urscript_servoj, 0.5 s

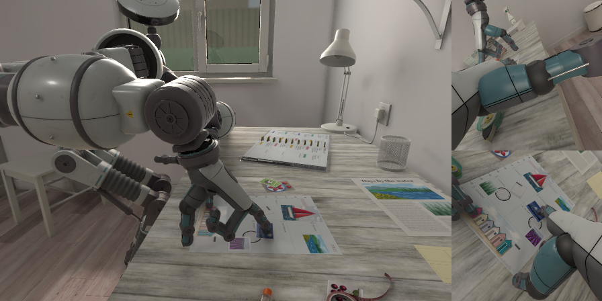R joints -44 58 80 98 93 -75 -29, 290 -823 782, -36 -2 -93, 93 7 -36, 70, tips 27 26 152, 40 182 111, 7 50 80. L joints 92 -19 -90 94 45 -52 17, 312 -561 731, -2 -25 -97, 10 96 -25, 119, tips 154 -1 39, 37 -177 119, 6 -177 137. Torso joints 280. Camera 256 -1217 1091, 17 93 -32, 98 -19 -1
servoj([-0.7729, 1.0058, 1.3944, 1.7046, 1.6149, -1.3086, -0.5140]) # right
rq_move(105) # right
set_thumb([0.027, 0.026, 0.152]) # right
set_index([0.040, 0.182, 0.111]) # right
set_middle([0.007, 0.050, 0.080]) # right
servoj([1.6130, -0.3262, -1.5766, 1.6418, 0.7809, -0.9083, 0.2909]) # left
rq_move(0) # left
set_thumb([0.154, -0.001, 0.039]) # left
set_index([0.037, -0.177, 0.119]) # left
set_middle([0.006, -0.177, 0.137]) # left
set_torso([0.280])

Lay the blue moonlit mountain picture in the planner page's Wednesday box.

servoj([-0.7535, 1.0700, 1.3794, 1.5897, 1.6338, -1.3277, -0.6413]) # right
rq_move(106) # right
set_thumb([0.027, 0.025, 0.152]) # right
set_index([0.038, 0.182, 0.112]) # right
servoj([1.6185, -0.3319, -1.5789, 1.6324, 0.7947, -0.9203, 0.2876]) # left
set_index([0.037, -0.177, 0.120]) # left
set_middle([0.006, -0.173, 0.141]) # left
